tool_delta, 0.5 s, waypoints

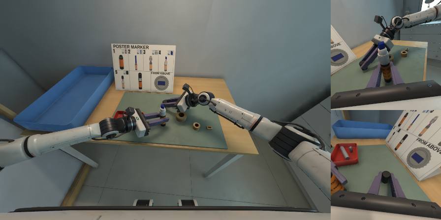R -2 484 480, -72 54 43, 51 0 86, 29. L -4 450 347, 80 37 48, 51 0 -86, 28. Base. Head 0 49. Camera 1278, 0 75 66, 100 0 0

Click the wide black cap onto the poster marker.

R525500483500500500471 L496500501500499500472 B500500500
